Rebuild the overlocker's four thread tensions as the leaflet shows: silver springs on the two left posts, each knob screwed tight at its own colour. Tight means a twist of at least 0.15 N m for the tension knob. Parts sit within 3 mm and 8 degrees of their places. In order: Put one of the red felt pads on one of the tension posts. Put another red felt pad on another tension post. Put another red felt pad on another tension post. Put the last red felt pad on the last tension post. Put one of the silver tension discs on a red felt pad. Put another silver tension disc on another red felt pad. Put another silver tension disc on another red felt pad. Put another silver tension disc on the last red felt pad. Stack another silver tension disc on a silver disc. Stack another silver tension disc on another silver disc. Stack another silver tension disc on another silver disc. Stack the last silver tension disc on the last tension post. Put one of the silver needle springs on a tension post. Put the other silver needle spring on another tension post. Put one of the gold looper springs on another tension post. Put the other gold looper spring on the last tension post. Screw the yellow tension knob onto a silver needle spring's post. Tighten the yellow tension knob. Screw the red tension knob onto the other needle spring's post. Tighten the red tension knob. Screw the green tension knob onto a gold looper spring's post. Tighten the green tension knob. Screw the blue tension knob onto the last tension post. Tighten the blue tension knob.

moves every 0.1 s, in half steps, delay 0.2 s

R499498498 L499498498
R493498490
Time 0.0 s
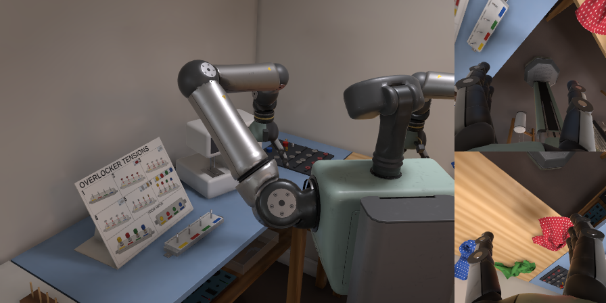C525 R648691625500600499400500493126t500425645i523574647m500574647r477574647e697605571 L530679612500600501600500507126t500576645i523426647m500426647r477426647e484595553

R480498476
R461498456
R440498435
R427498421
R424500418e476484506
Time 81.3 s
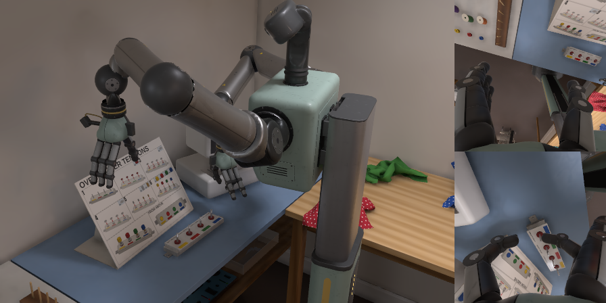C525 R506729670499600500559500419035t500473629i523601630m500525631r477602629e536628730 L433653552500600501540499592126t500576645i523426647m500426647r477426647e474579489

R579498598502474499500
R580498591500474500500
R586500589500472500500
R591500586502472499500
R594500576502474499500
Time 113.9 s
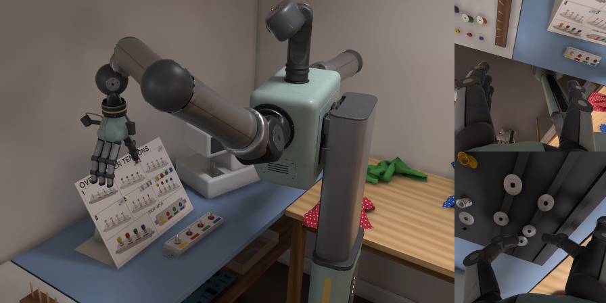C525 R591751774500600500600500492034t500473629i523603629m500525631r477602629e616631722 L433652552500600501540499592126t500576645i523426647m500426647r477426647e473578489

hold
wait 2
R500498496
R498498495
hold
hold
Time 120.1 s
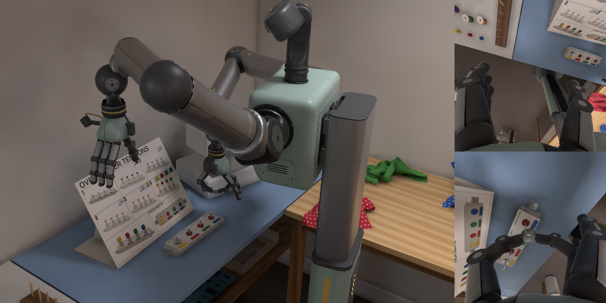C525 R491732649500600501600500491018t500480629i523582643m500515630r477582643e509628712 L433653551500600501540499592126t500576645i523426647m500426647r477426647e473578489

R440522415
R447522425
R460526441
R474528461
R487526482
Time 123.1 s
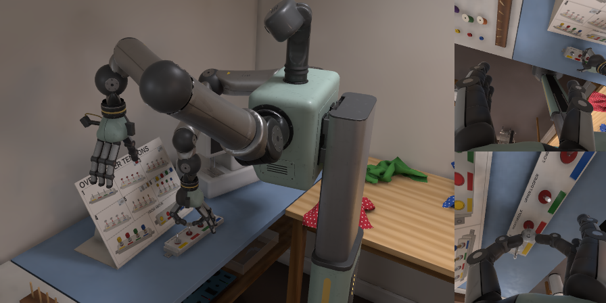C525 R474746624500600500600500492018t500480629i523582643m500515630r477582643e491640687 L433653551500600501540499592126t500576645i523426647m500426647r477426647e473578489

R503510501
R503508501
R503508501
R503508501
R503498501
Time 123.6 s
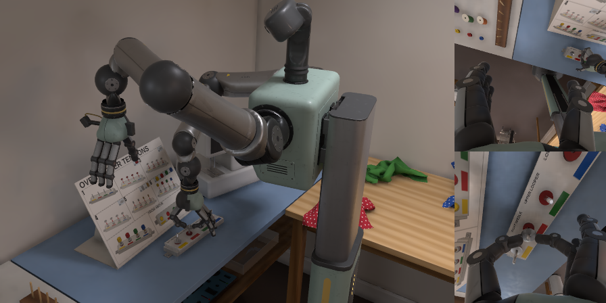C525 R474749624500600500600500492018t500480629i523582643m500515630r477582643e491642687 L433653551500600501540499592126t500576645i523426647m500426647r477426647e473578489

hold
hold
hold
hold
hold
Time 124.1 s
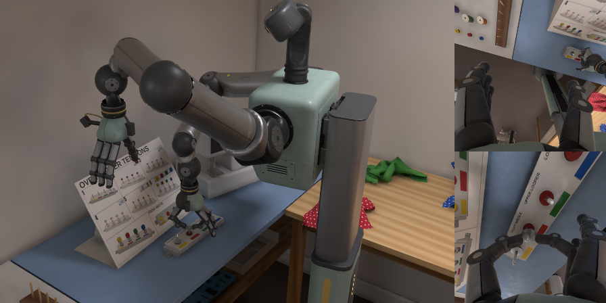C525 R474749624500600500600500492018t500480629i523582643m500515630r477582643e491642687 L433653551500600501540499592126t500576645i523426647m500426647r477426647e473578489

hold
hold
hold
R504502500
R504506500
R504510500
R503498501
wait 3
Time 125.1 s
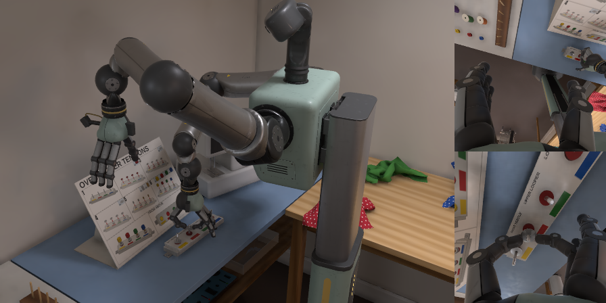C525 R474749624500600500600500492018t500479629i523582643m500515630r477582643e491642687 L433653551500600501540499592126t500576645i523426647m500426647r477426647e473578489

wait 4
R504500500
R504504500
R503508501
R503498501
hold
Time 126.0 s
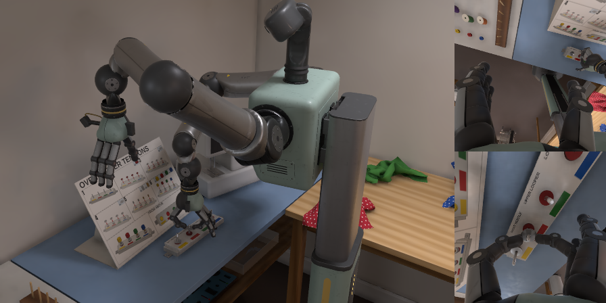C525 R474749624500600500600500492018t500480629i523582643m500515630r477582643e491643687 L433653551500600501540499592126t500576645i523426647m500426647r477426647e473578489

hold
hold
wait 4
R504500498
R504504498
R503508501
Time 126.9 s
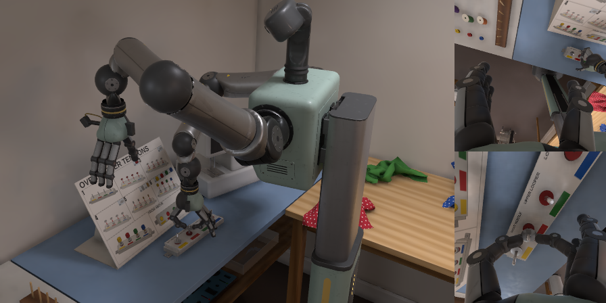C525 R474749624500600500600500492018t500480629i523582643m500515630r477582643e491643687 L433653551500600501540499592126t500576645i523426647m500426647r477426647e473578489

R503508501
R503508501
R503508501
R503508501
R503508501
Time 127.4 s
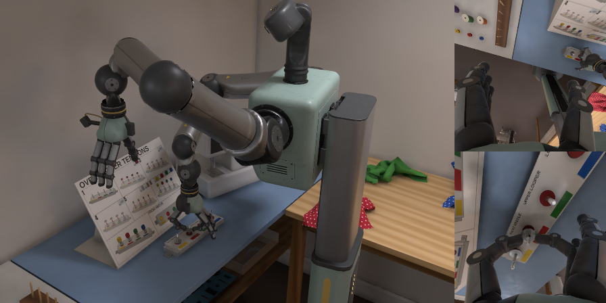C525 R474751624500600500600500492018t500479629i523582643m500515630r477582643e491644686 L433653551500600501540499592126t500576645i523426647m500426647r477426647e473578489

R503508501
R503506501
hold
hold
hold
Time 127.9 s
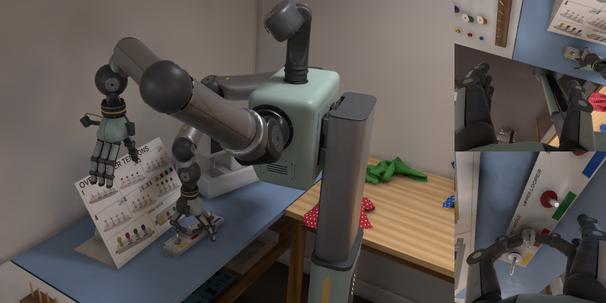C525 R474753624500600500600500492018t500480629i523582643m500515630r477582643e491646686 L433653551500600501540499592126t500576645i523426647m500426647r477426647e473578489

Rt500502500m500497499
Rt500501500m500499500
R503498501t500499500m500501500
hold
Rt500498500m500502500
R503498501t500497500i500505498m500505500r500505498
Rt500494500i500511493m500508500r500511494
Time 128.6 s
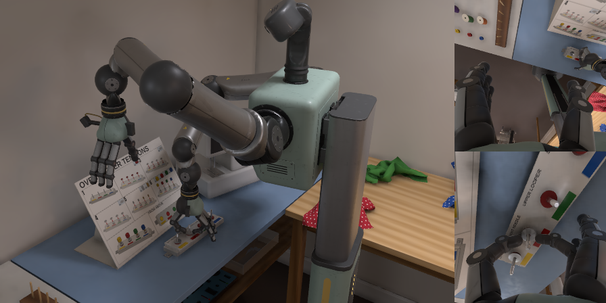C525 R474753624500600500600500492019t500479629i523582643m500515630r477582643e491645686 L433653551500600501540499592126t500576645i523426647m500426647r477426647e473578489

R503498501t500494500i500515490m500509500r500513492
Rt500496500i500513491m500506500r500513491
Rr500510492
Ri500506495r500507494
hold
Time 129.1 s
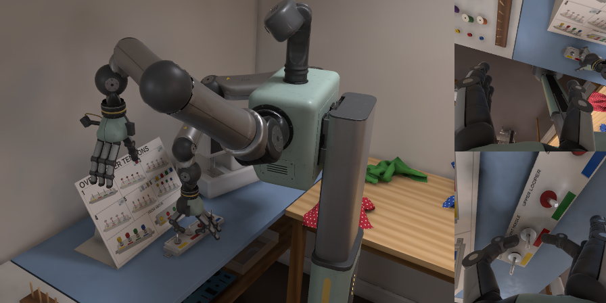C525 R474753624500600500600500492034t500473629i523598633m500525631r477597634e492645686 L433653551500600501540499592126t500576645i523426647m500426647r477426647e473578489

Rr500503498
hold
R503488501
R503470501
R509446509
R519422522
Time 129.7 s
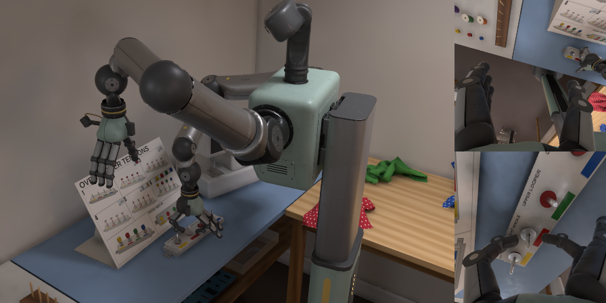C525 R474752624500600500600500492035t500473629i523602629m500525631r477603629e491645686 L433653551500600501540499592126t500576645i523426647m500426647r477426647e473578489

R536424545
R555444574
R568464592e561464587
R572472597
R572476597
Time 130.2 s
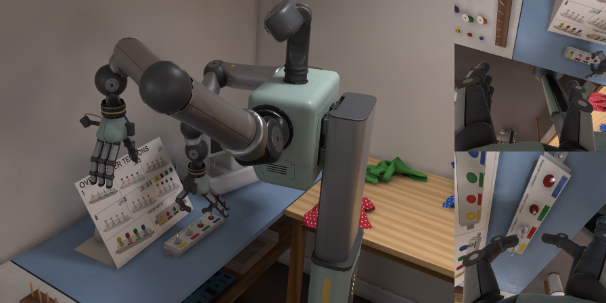C525 R481736634500600500600500492035t500473629i523602629m500525631r477603629e497634699 L433653551500600501540499592126t500576645i523426647m500426647r477426647e473578489

R572478597
R572484597
R572492597
R573496599502500499500e634494563
R573498599e643494550
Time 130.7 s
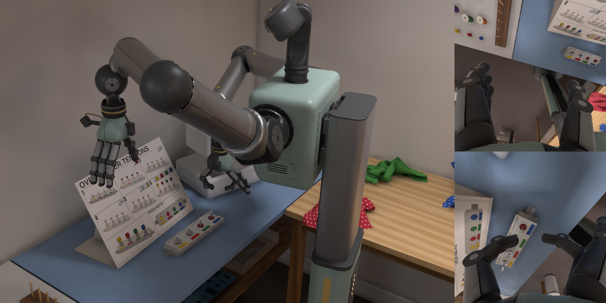C525 R500729661500600500600500492035t500473629i523602629m500525631r477603629e523628723 L433653551500600501540499592126t500576645i523426647m500426647r477426647e473578489

R576498600e660500538
R578500594e666508522
R582498590
R587498586
R591500580
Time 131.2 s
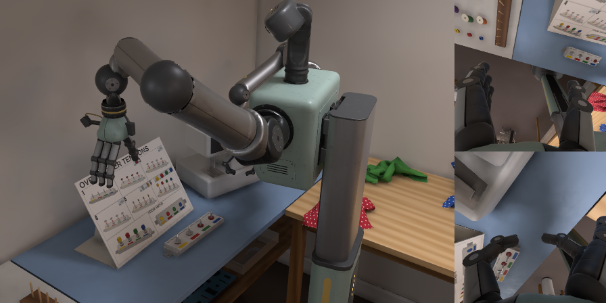C525 R520729687500600500600500492035t500473629i523602629m500525631r477603629e566628736 L433652552500600501540499592126t500576645i523426647m500426647r477426647e473578489

R594500576
R593500574e633510440
R594500578e613484438
R592498583e592470441
R585498587502498499500
